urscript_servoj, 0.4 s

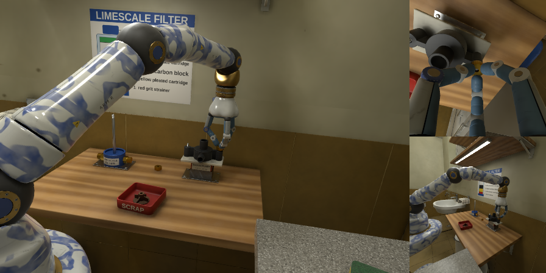R joints 43 47 5 53 -4 80 70, 512 -388 123, 0 0 -100, -32 -95 0, 11, tips 0 -13 143, 12 7 144, -12 6 145. Torso joints 454. Base. Camera -298 -274 414, 95 -7 -32, -5 -100 7
servoj([0.7428, 0.8224, 0.0792, 0.9311, -0.0635, 1.3907, 1.2147])
rq_move(236)
set_thumb([0.000, -0.013, 0.143])
set_index([0.012, 0.007, 0.144])
set_middle([-0.012, 0.006, 0.145])
set_torso([0.454])
set_base([0.000, 0.000, 0.0000])

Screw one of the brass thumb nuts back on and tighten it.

servoj([0.6526, 0.8263, -0.1073, 0.9353, 0.0706, 1.3914, 2.0302])
rq_move(201)
set_thumb([0.000, 0.014, 0.124])
set_index([-0.024, -0.013, 0.110])
set_middle([0.023, -0.014, 0.111])
set_base([0.000, 0.000, 0.0001])
